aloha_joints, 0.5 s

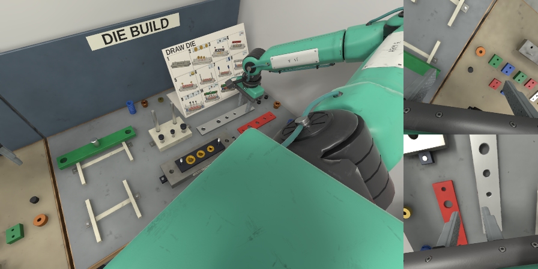R joints 41 96 -71 104 -92 60 -67, 384 -615 90, 0 1 -100, 97 -24 -1, 36. L joints 79 34 -75 98 -98 100 -109, 600 140 253, 0 0 -100, -15 99 0, 110. Torso joints 752. Base. Head -47 53. Camera 105 -56 685, 41 -44 -80, -73 -69 0
[1.382, 0.587, -1.313, 1.706, -1.710, 1.742, -1.902, 1.00, 0.717, 1.673, -1.233, 1.811, -1.605, 1.052, -1.169, 0.32, 0.752, 0.000, 0.000, 0.000, -0.816, 0.921]

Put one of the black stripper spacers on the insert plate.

[1.382, 0.588, -1.313, 1.706, -1.710, 1.742, -1.902, 1.00, 0.680, 1.612, -1.242, 1.438, -1.441, 1.020, -1.534, 0.32, 0.752, 0.000, 0.000, 0.000, -0.813, 0.920]
